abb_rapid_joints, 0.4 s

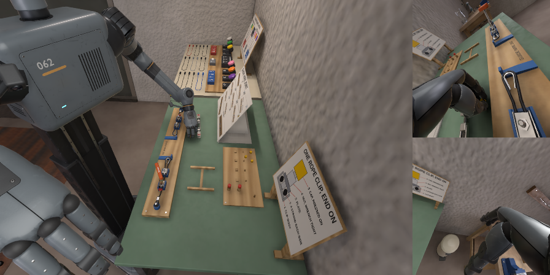R joints 26 51 8 138 55 -115 40, 477 -283 532, 0 0 -100, 100 0 0, 96, tips 17 -13 122, 29 106 123, 6 107 125, -18 107 121. L joints -46 45 -1 83 -66 42 68, 191 422 16, 0 0 -100, -73 69 0, 4, tips 17 -37 124, 24 -57 125, 6 -57 124, -13 -41 60. Torso joints 864. Base. Camera 671 -299 794, -34 65 -68, 88 47 2
T_ROB_R: MoveAbsJ [26.3,50.9,7.6,137.7,55.0,-114.7,40.1], vmax, fine, tool0;
T_ROB_R: g_MoveTo 96.0;
T_ROB_R: Set_thumb [16.8,-12.7,121.9];
T_ROB_R: Set_index [29.1,106.0,123.5];
T_ROB_R: Set_middle [5.6,107.0,124.6];
T_ROB_R: Set_ring [-18.0,106.8,121.1];
T_ROB_L: MoveAbsJ [-45.8,44.7,-0.9,82.7,-65.9,41.6,67.7], vmax, fine, tool0;
T_ROB_L: g_MoveTo 3.6;
T_ROB_L: Set_thumb [16.6,-36.9,123.5];
T_ROB_L: Set_index [24.4,-57.2,124.8];
T_ROB_L: Set_middle [5.6,-56.8,124.4];
T_ROB_L: Set_ring [-13.3,-40.6,59.8];
Set_torso [864.1];
Set_base [0.0,0.0,0.0];

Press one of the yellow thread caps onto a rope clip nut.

T_ROB_R: MoveAbsJ [26.2,50.9,7.7,137.9,55.0,-114.8,40.1], vmax, fine, tool0;
T_ROB_L: MoveAbsJ [-51.6,44.6,2.4,87.6,-64.3,39.4,70.4], vmax, fine, tool0;
T_ROB_L: g_MoveTo 0.0;
T_ROB_L: Set_thumb [18.6,-48.9,120.5];
T_ROB_L: Set_index [23.8,-51.5,122.6];
T_ROB_L: Set_middle [5.6,-51.0,121.6];
T_ROB_L: Set_ring [-13.3,-41.6,56.8];
Set_base [0.0,0.1,0.0];
